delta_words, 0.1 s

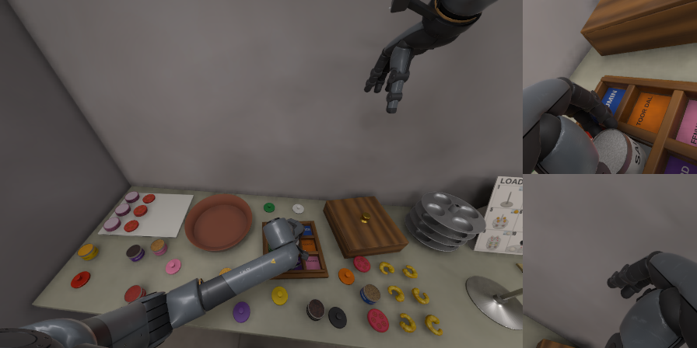R 259 146 412, 0 100 0, 14 0 99, 96, tips 17 -13 122, 29 106 123, 6 107 125, -18 107 121. L 120 674 358, 0 100 -1, -57 -1 -82, 55, tips 16 -11 124, 27 -81 124, 6 -82 125, -13 -41 62. Base. Camera 724, 0 67 74, 100 0 0

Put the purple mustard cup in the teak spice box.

R right 0 L up 9t501499500i500500500m500499500r500500503 B500500500
